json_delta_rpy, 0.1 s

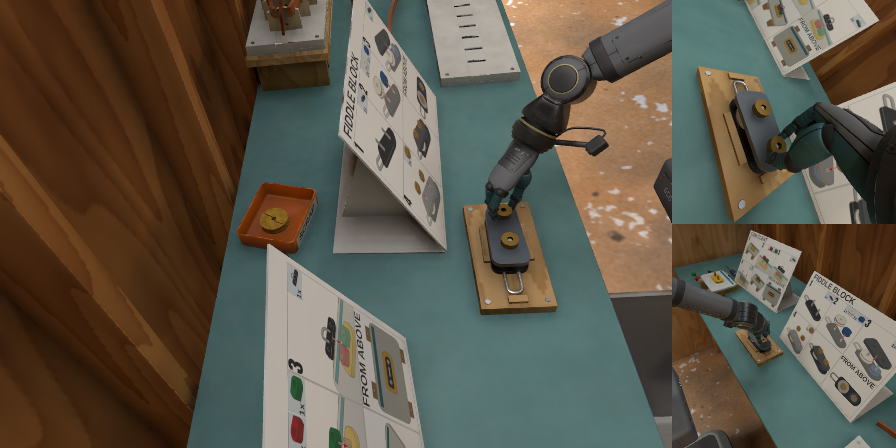R 495 52 64, -1 0 -100, 84 54 -1, 12, tips 13 22 104, 13 55 106, 6 38 53. Base. Camera 677 622 724, 10 -65 -76, -99 -2 -12

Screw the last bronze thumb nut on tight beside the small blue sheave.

{"arm": {"position": {"x": -0.2, "y": -0.1, "z": -0.4}, "rotation": {"roll": 0.1, "pitch": -0.1, "yaw": -6.8}, "grip": 0.00}}
